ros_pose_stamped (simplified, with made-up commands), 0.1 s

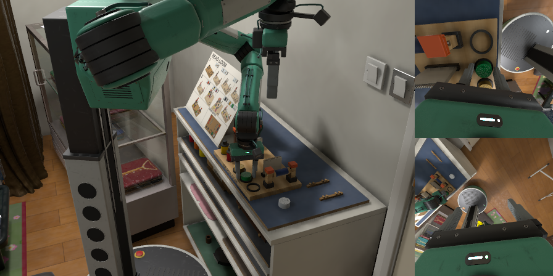R 467 -306 559, 0 0 -100, 0 -100 0, 110. L 396 79 53, 0 1 -100, -97 -25 0, 47. Base. Camera 460 -1191 911, -13 86 -49, 99 14 -2
right_pose: {position: {x: 0.4673, y: -0.3064, z: 0.5585}, orientation: {x: -1.000, y: 0.000, z: 0.001, w: 0.000}}
right_gripper: {position: 0.1100}
left_pose: {position: {x: 0.3958, y: 0.0789, z: 0.0530}, orientation: {x: -0.790, y: 0.613, z: 0.004, w: 0.004}}
left_gripper: {position: 0.0466}
base: {forward: 0.0000, left: 0.0000, turn_left: 0.000}

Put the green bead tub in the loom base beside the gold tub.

right_pose: {position: {x: 0.4673, y: -0.3065, z: 0.5585}, orientation: {x: -1.000, y: 0.000, z: 0.000, w: 0.000}}
left_pose: {position: {x: 0.3957, y: 0.0788, z: 0.0531}, orientation: {x: -0.790, y: 0.613, z: 0.003, w: 0.004}}
left_gripper: {position: 0.0469}
